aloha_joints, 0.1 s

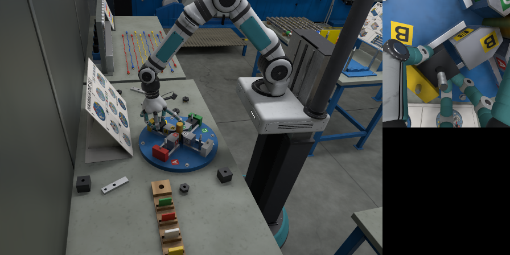R joints 5 38 107 9 44 -66, 535 -15 64, -14 12 -98, 58 81 1, 30, tips 0 -42 146, 111 -36 130, 7 12 146, -7 11 146, -111 -36 130. Torso joints 748. Base. Camera 602 956 835, -17 -76 -62, -98 16 8
[0.089, 0.656, 1.871, 0.149, 0.773, -1.152, 0.19, 0.000, -0.042, 0.146, 0.111, -0.036, 0.130, 0.007, 0.012, 0.146, -0.007, 0.011, 0.146, -0.111, -0.036, 0.130, 0.748, 0.000, 0.000, 0.000]

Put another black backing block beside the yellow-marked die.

[0.087, 0.666, 1.864, 0.143, 0.771, -1.150, 0.10, 0.000, -0.012, 0.133, 0.112, -0.036, 0.129, 0.005, -0.009, 0.134, -0.002, -0.013, 0.130, -0.111, -0.036, 0.130, 0.748, 0.000, 0.000, 0.000]
